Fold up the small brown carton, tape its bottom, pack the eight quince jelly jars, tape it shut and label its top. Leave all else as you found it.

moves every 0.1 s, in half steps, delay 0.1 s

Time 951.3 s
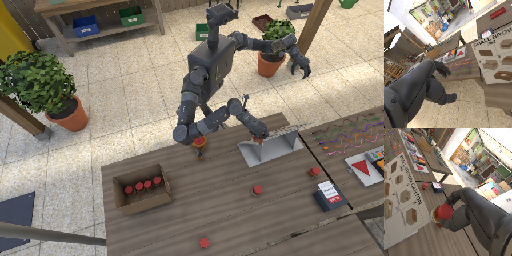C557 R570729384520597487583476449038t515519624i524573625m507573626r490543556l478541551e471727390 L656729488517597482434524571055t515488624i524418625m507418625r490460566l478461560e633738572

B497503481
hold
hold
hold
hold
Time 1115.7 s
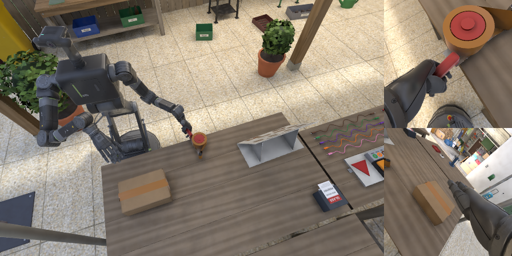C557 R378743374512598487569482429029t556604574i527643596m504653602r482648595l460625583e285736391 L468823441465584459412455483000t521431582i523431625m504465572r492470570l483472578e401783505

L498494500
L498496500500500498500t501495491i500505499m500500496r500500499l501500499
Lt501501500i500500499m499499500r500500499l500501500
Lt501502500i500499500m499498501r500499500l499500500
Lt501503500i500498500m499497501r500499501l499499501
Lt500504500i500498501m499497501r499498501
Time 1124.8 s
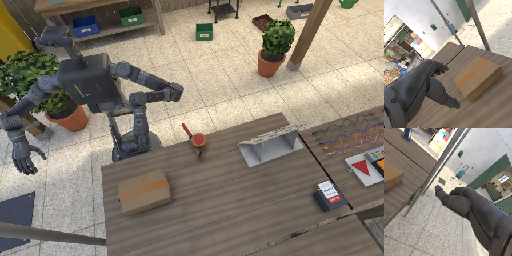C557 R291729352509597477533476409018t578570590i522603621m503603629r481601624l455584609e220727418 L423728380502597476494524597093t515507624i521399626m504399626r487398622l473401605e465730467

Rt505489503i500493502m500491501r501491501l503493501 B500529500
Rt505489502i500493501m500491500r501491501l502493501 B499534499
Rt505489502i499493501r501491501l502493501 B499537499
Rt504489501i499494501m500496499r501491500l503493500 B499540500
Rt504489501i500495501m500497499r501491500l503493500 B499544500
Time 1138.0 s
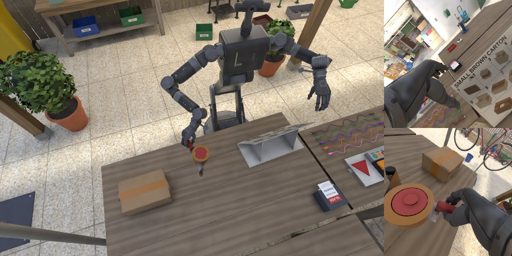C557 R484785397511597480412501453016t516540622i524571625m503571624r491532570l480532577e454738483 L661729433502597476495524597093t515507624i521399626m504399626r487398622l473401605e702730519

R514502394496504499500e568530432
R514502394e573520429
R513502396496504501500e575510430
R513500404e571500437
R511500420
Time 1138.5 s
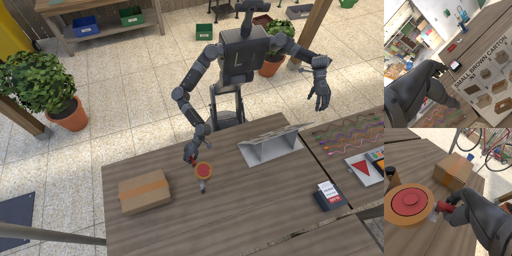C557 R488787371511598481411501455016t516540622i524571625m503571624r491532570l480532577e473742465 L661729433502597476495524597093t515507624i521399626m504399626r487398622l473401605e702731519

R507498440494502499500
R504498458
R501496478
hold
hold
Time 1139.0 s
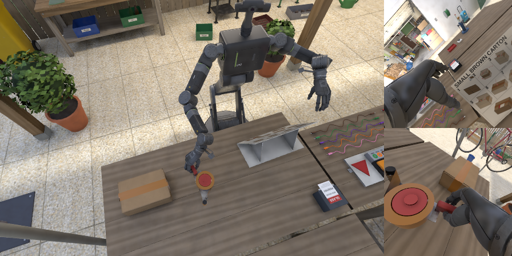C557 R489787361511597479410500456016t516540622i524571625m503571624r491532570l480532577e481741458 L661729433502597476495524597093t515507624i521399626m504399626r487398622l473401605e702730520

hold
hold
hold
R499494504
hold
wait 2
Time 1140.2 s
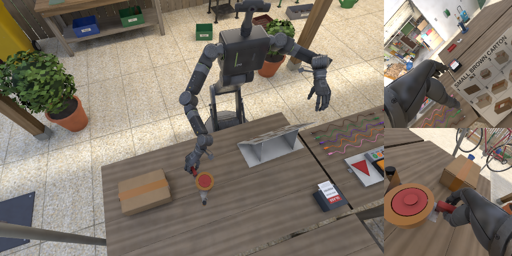C557 R489793361511597479410500456016t516540622i524571625m503571624r491532570l480532577e483743459 L661729433502597476495524597093t515507624i521399626m504399626r487398622l473401605e702730520

R500552502
R500550502
R501548502
R501544502
R500538502496502499500
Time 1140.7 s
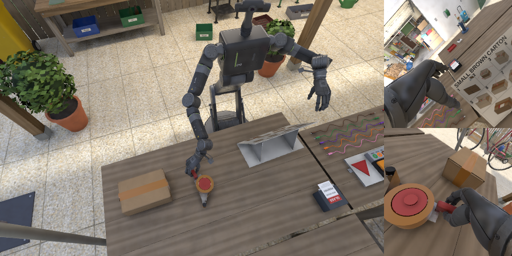C557 R489807361511597479410500456016t516540622i524571625m503571624r491532570l480532577e487747459 L661729433502597476495524597093t515507624i521399626m504399626r487398622l473401605e702730520

R500528502
R501518504t505525487r499499501l502500498
R499508504r499498502
Rr499499501
Rt504525487l502500500
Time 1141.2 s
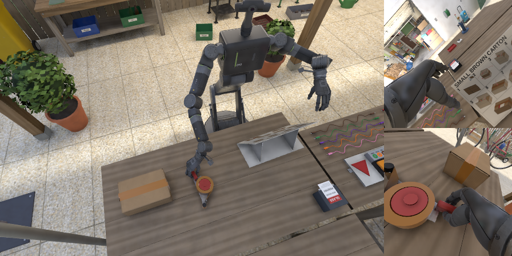C557 R489812361511597477410500456016t516540622i524571625m504571624r491531571l481532577e489749460 L661729433502597476495524597093t515507624i521399626m504399626r487398622l473401605e702730520

hold
R500496502502500500500
hold
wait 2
Rt501484501i501509500m500508500
Rt503483501i500509500
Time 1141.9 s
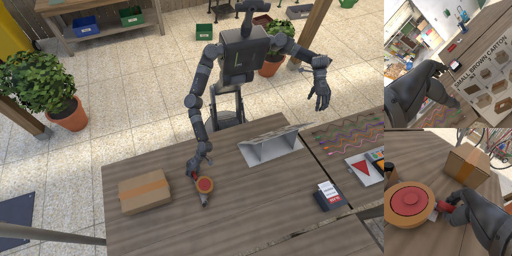C557 R489812362510597478410500456018t516538622i524571625m504572624r491531571l481532577e489749459 L661729433502597476495524597093t515507624i521399626m504399626r487398622l473401605e702730520

Rt505480501i500510500m500508499
R500500502t500484501i499507500m500507500
Rt497493501i498502500m500503501
Rt496498501m500501501
Rt497501501i498498500m500499501
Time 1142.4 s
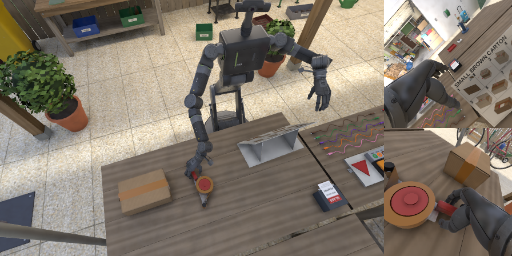C557 R489812361511597478410500456049t516517624i522581625m504581625r491531571l481532577e489749459 L661729433502597476495524597093t515507624i521399626m504399626r487398622l473401605e702730519

hold
hold
R500472502e486488499
R501446502
R503412505500496500500
R507398512500490502500
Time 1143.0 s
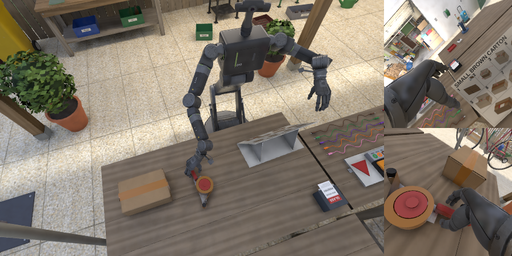C557 R489803362511597478410500456048t515518625i521580625m504581625r491531571l481532577e485746460 L661729433502597476495524597093t515507624i521399626m504399626r487398622l473401605e702730520

R517382525499480506500
R532386539498468508500e434470525
R545392552496456509500
R553400562495446511500
R559406570495440513500
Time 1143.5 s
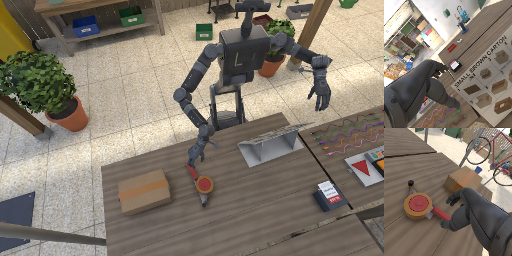C557 R497776371510597478427492432048t515518625i521580625m504581625r491531571l481532577e469739467 L661729434502597476495524597093t515507624i521399626m504399626r487398622l473401605e702730520

R559408570494438515500
R561408571494438515500
R561408571494438515500
R563408571495440513500e462452522
R563408571495438513500
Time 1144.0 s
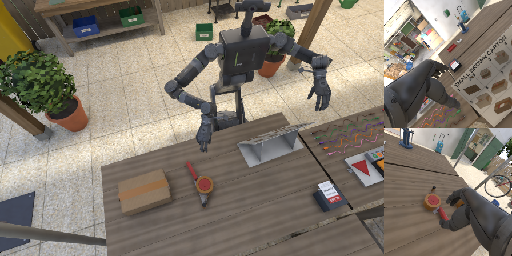C557 R512754388508597478471481406048t515518625i521580625m504581625r491531571l481532577e457730474 L661729434502597476495524597093t515507624i521399626m504399626r487398622l473401605e702730519

R561406571495438513500
R559410568495440513500
R555416563495446513500
R547428553495452511500
R536446540498464508500
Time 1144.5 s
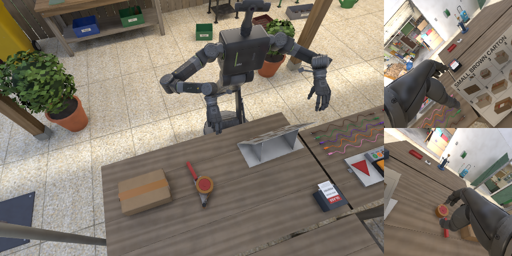C557 R526734404507597477520476405048t515518625i521580625m504581625r491531571l481532577e453721476 L661729434502597476495524597093t515507624i521399626m504399626r487398622l473401605e702730520

R526460529499474504500
R515478516500486502500
hold
hold
hold
hold
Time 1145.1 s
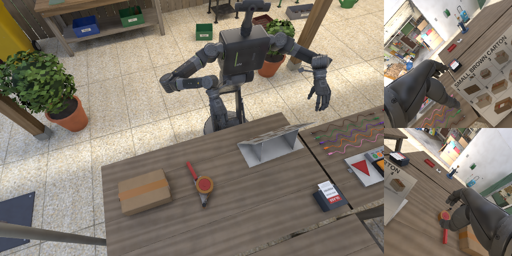C557 R529729408508597477532476408048t515518625i521580625m504581625r491531571l481532577e453719475 L661729434502597476495524597093t515507624i521399626m504399626r487398622l473401605e702730520

hold
Re493480504
Re485460509
Re485454511
Re487458511
Re489462510
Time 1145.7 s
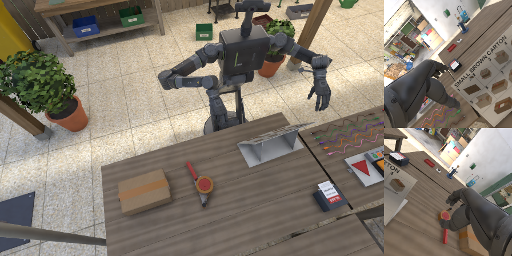C557 R529729408508597477532476408048t515518625i521580625m504581625r491531571l481532577e451712476 L661728434502597476495524597093t515507624i521399626m504399626r487398622l473401605e702730519

Re492464508
Re492468508
Re494468507
Re496468507 Le501496502
Re498470508
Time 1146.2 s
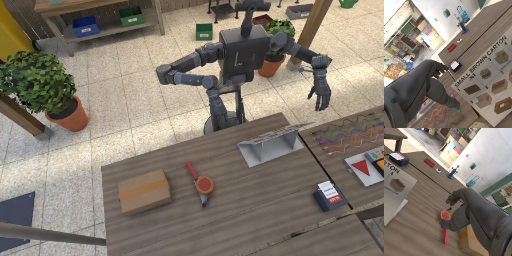C557 R529729408508597477532476408048t515518625i521580625m504581625r491531571l481532577e449703478 L661729434502597476495524597094t515507624i521399626m504399626r487398622l473401605e702730520

Re496468509
hold
hold
hold
hold
hold
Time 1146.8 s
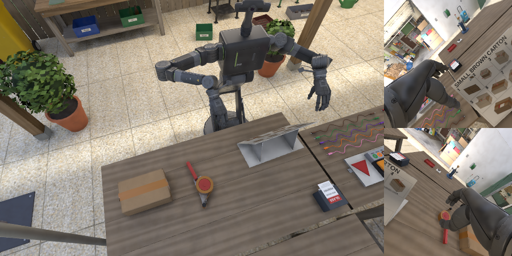C557 R529729408508597477532476408048t515518625i521580625m504581625r491531571l481532577e449699479 L661729434502597476495524597093t515507624i521399626m504399626r487398622l473401605e702730520

Rt500498500i500503501m500497499
Rt499490501i498510501m501484492r500501499l502501499
Rt500479500i496517500m501469475r500504497l501501495
Rt500477499i495517499m502468458r500505496l500504488
Rt500480497i496515497m503481464r499506495l499504487
Rt500489498m501496479r499505498l499505490
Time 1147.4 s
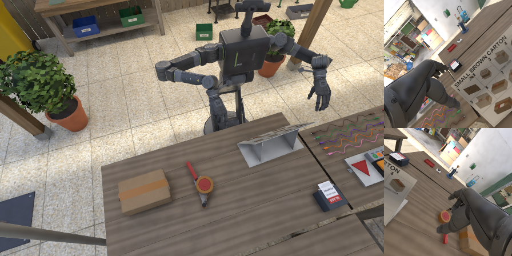C557 R529729408508597477532476408065t515493624i516602625m506544584r491537566l480535566e449699479 L661729434502597476495524597093t515507624i521399626m504399626r487398622l473401605e702730520

Rm500499491r500503499
Rm500500495
Rm500499497r500501501l500501499
hold
B500500501
Rl500500499 B500499506
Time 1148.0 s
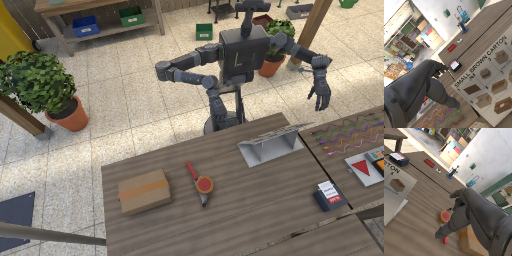C557 R529729408508597477532476408072t515488623i515606623m506544574r490540566l479539560e449699479 L661729434502597476495524597093t515507624i521399626m504399626r487398622l473401605e702730520

B501497513
B502495522
B502493530
B503491539
B503490546
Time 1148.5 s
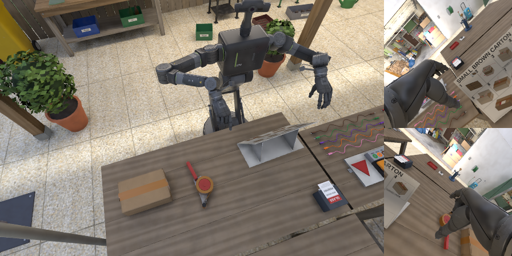C557 R536729404510597478538476411072t515488623i515606623m506543574r490540566l479539560e451699468 L666729439503597476488524596093t515507624i521399626m504399626r487398622l473401605e700730529

B504489552
B505487559
B506486564
B506485571
B506484575
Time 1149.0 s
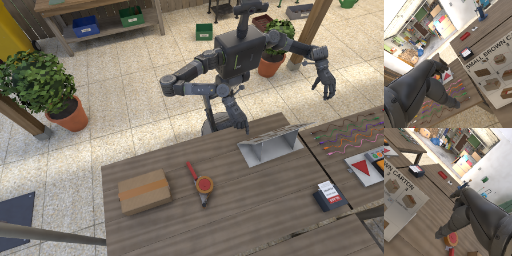C557 R558729396514597480556476420072t515488623i515606623m506543574r490540566l479539560e463699439 L678729456508597477468524592093t515507624i521399626m504399626r487398622l473401605e693730553

B506483579
B507482583
B507482586
B507482587
B507482587
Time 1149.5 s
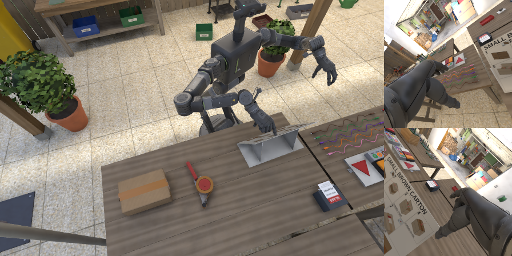C557 R591729392519597485576476440072t515488623i515606623m506543574r490540566l479539560e488699406 L689728485514597481443524579093t515507624i521399626m504399626r487398622l473401605e675730582

B508481589
B508481587
R500498500 B507481587
B507482583
B507483582
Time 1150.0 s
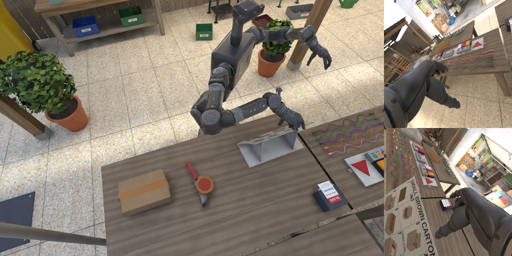C557 R627729398523597492591476466072t515488623i515606623m506543574r490540566l479539560e525699380 L691729516519597486422524558093t515507624i521399626m504399626r487398622l473401605e647730605

B506484576
B505485571
B505485568
B505487562
B505488555
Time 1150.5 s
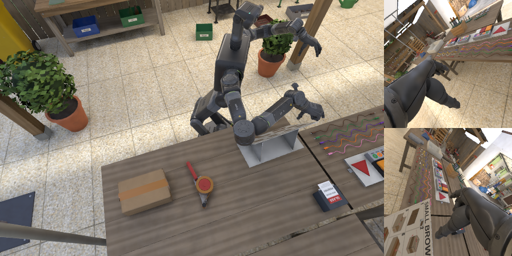C557 R654729412524597498597476491072t515488623i515606623m506543574r490540566l479539560e559699368 L684729543522597492409524535093t515507624i521399626m504399626r487398622l473401605e621730617

B504490548
B503491541
B502493534
B502494525
B501496517
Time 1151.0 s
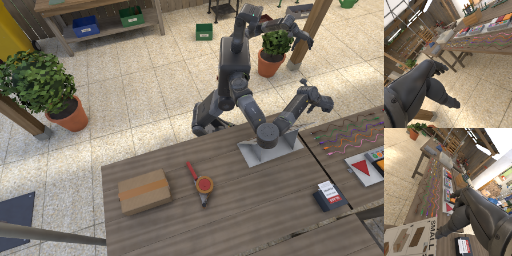C557 R668729424524597502597476506072t515488623i515606623m506543574r490540566l479539560e578699365 L678729558523597495405524521093t515507624i521399626m504399626r487398622l473401605e605730620

B501498509
hold
hold
hold
hold
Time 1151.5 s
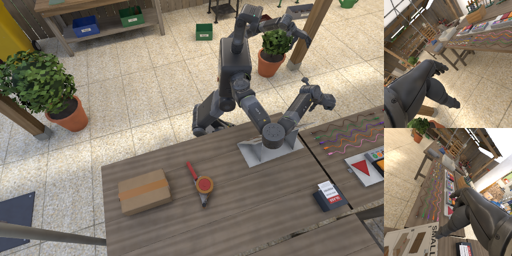C557 R670729426524597502597476508072t515488623i515606623m506543574r490540566l479539560e581699365 L677729560524597496405524519093t515507624i521399626m504399626r487398622l473401605e603730620

hold
hold
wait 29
R499500477499510498500t500502501i500491502
R502500451497524495500t500508501i500485502
R503504422496538493500t500512501i500483501
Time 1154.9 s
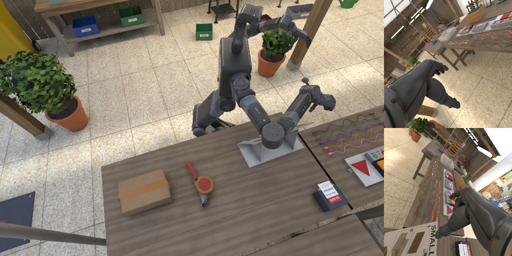C557 R670729421526597500597475502065t515490624i515597625m506543574r490540566l479539560e579700364 L677729560524597496405524519093t515507624i521399626m504399626r487398622l473401605e603730620

R505504404494546492500t500513501i500487500
R507506388492552490500i500488500
R508504385492556490500i500487500
R508506383492558490500t500503498i500489500
R508504383492558490500t500508499i500495500
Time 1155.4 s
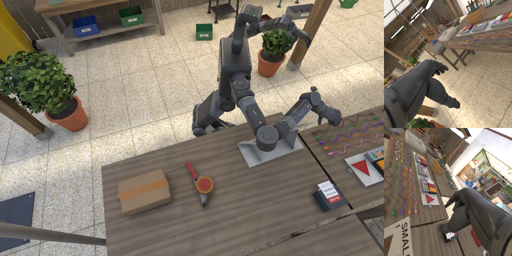C557 R672730394529594482586466462040t515504625i515575625m506543574r490540566l479539560e574702363 L677729560524597496405524519093t515507624i521399626m504399626r487398622l473401605e603730620

R508506383492556490500t500510500i500497500e501500502
R511506381492558490500t500512500e514496503
R510506383492558490500t500502500i500499500
R510506383492558490500t500506499i500491498m500500499r500500499l500500499
R510512385492556490500t500501500i500499500m500501500l500501500
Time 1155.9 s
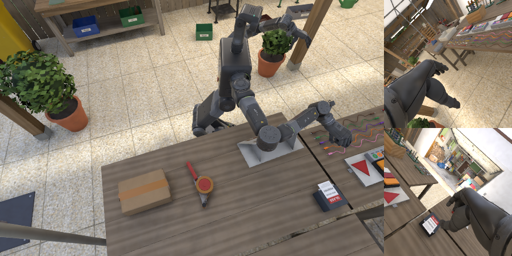C557 R674732364524590464556457429027t515515624i515571625m506543574r490540566l479539559e577702364 L677729560524597496405524519093t515507624i521399626m504399626r487398622l473401605e603730620

R511520389492554490500t500505500m500500501
R508546409492546492500i500500501m500500501
R506570434493536494500t501513498i501488498m500500498r500500498l500500498
R502586466497520497500t500502500i500499500m500500499r500500501l500499500e530520512
R498590489499508498500i499505500r500500501e519516507
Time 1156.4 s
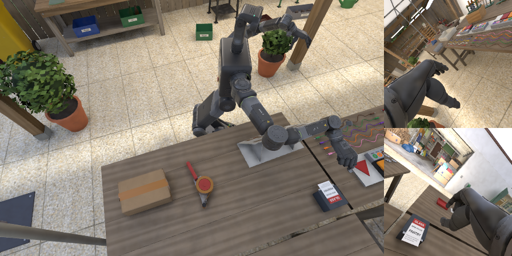C557 R676745343514587453526451417013t516526623i516564624m506544573r490540565l478539558e586706367 L677729560523597496405524519093t515507624i521399626m504399626r487398622l473401605e603730620

R496592501m500500501e513518505
R496594507e517530508
R496588509500500500500
R496590509
R496584507
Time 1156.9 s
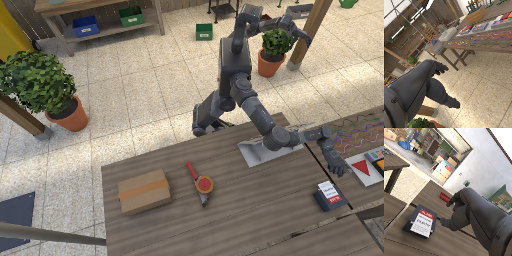C557 R675768344514587452525450417021t515521624i515572625m506544574r490540566l478539559e590713369 L677729560524597496405524519093t515507624i521399626m504399626r487398622l473401605e603730620

R499568506
R499550506
R497534505
R497516503
R498506501
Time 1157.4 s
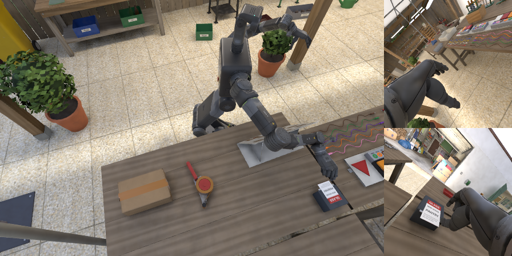C557 R675781345514587452525450417021t515521624i515572625m506544574r490540566l478539559e592718371 L677729560524597496405524519093t515507624i521399626m504399626r487398622l473401605e603730620

hold
hold
hold
R500506502
R502518500
R504532501e516508510
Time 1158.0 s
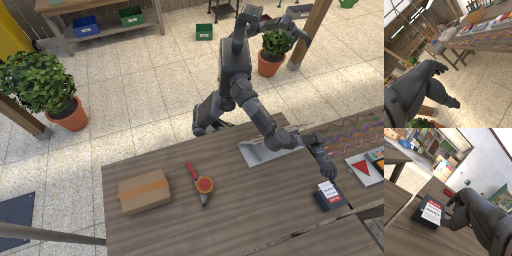C557 R676783345514587452525450417021t515521624i515572625m506544574r490540566l478539559e593719371 L677729560524597496405524519093t515507624i521399626m504399626r487398622l473401605e603730620

R504540499
R506544501500498500500
R504548499
R507546498500498500500
R506544493500498500500
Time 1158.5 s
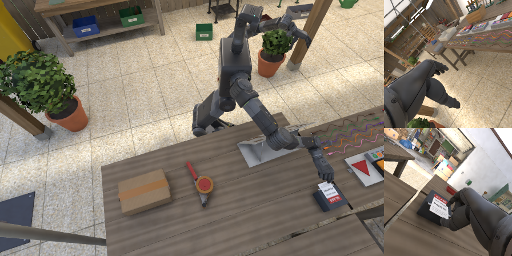C557 R677794344514587452526450417021t515521624i515572625m506544574r490540566l478539559e597724375 L677729560524597496405524519093t515507624i521399626m504399626r487398622l473401605e603730620

R508528483
R509514473
R509500473
R505498481
R500496490
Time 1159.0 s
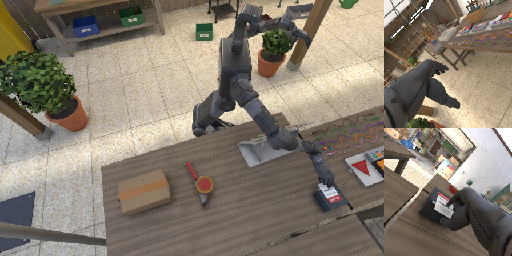C557 R680799339515587453526450417021t515521624i515572625m506544574r490540566l478539559e599726377 L677729560524597496405524519093t515507624i521399626m504399626r487398622l473401605e603730620

hold
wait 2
Rt500503500i500498500
Rt500505500i500496500
Rt500505500
Rt500504500i500496500
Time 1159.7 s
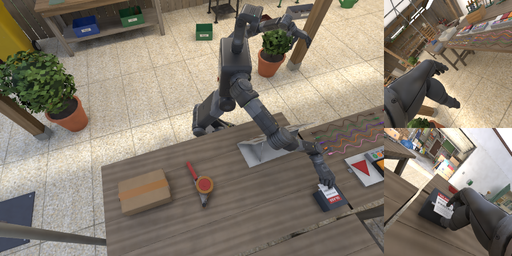C557 R680798339515587453526450417017t515525624i515570625m506544574r490540566l478539559e599726377 L677729560523597496405524519093t515507624i521399626m504399626r487398622l473401605e603730620

Rt500504500i500496500
Rt500504500i500496500
Rt500504500i500496500
Rt500504500i500496500
Rt499504500i500496500
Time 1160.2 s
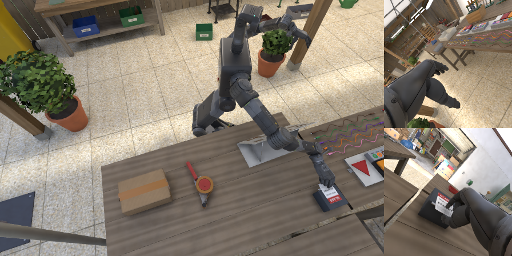C557 R680798339515587453526450417008t516531624i515564625m506544574r490540566l478539559e599726377 L677729560524597496405524519093t515507624i521399626m504399626r487398622l473401605e603730620

Rt499504500i500496500
Rt500504500i501495500
Rt500504500i500495500
Rt500504500i500495500
Rt500505500i500501500
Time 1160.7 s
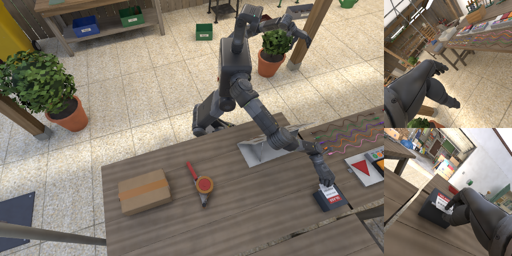C557 R680798339515587453526450417000t515536625i516559626m506544574r490540566l478539559e599726377 L677729560524597496405524519093t515507624i521399626m504399626r487398622l473401605e603730620

Rt500506500
Rt501504498i501493498
Rt502507497i502487496m500500497r500500497l501501498
Rt501507497i502486496l501501497
Rm500500497r500500497
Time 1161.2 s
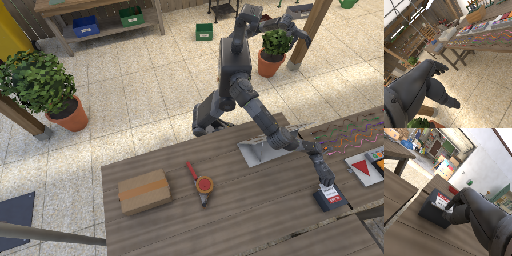C557 R680798339515587452526450417000t515540624i516557625m506544572r490540565l479539558e599726377 L677729560524597496405524519093t515507624i521399626m504399626r487398622l473401605e603730620

Ri502490497m500500497r500500497l501500498
Rm500500497r500500497l500500498
Ri502490496m500500497r500500497l500500498
Rm500500497r500500497l500500498
Rm500500497l500501498
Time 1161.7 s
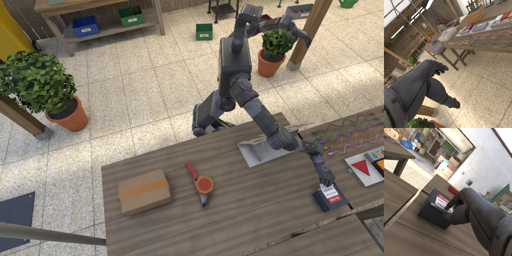C557 R680798338515587452526450417000t515541623i517557625m506544568r490540560l479540555e599726377 L677729560524597496405524519093t515507624i521399626m504399626r487398622l473401605e603730620

R499498504m500500497r500501497l500501498
R500490502i501490497m500500497l500501498
R500480502i501489496
R500468502m500501498r499501499l500501499
R500456500i501491497l500501499e493474488
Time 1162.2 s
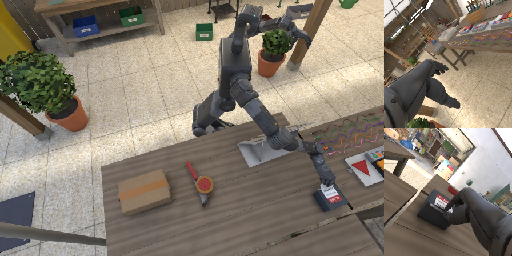C557 R680796338515587452526450417000t515541623i516555625m506544564r490541557l478541552e598725376 L677729559523597496405524519093t515507624i521399626m504399626r487398622l473401605e603730620

R500448498t501506498i501494498r499501499
R500444492r500502499
R502440490i501494498
R502434490
R501432494
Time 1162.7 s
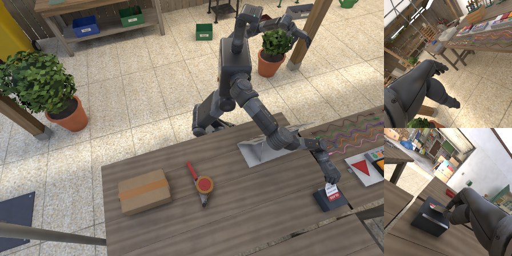C557 R680783336515587453526450417000t515541623i517553624m506545563r490543556l478542551e595718372 L677729560524597496405524519093t515507624i521399626m504399626r487398622l473401605e603730620

R498428500
R496422507e481468487
R495424511e484470488
R495432513e488472491
R493448511
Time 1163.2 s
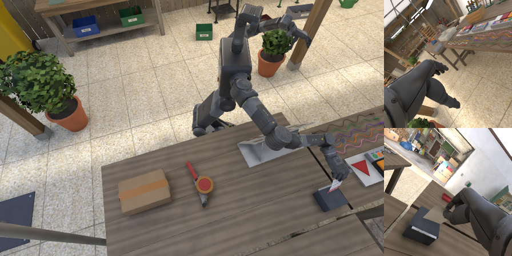C557 R680766337515587453526450417000t515541623i517552624m506545563r490543556l478542551e591712369 L677729560524597496405524519094t515507624i521399626m504399626r487398622l473401605e604731620

R496454509
R496474507
hold
R498496501
hold
